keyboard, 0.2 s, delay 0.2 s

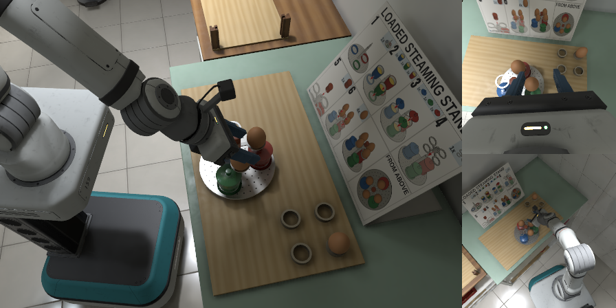R 6 565 366, 63 76 17, 35 -8 -93, 59. Camera 770, -3 85 52, 100 4 0

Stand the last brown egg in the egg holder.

> d22 f11 s17 e8
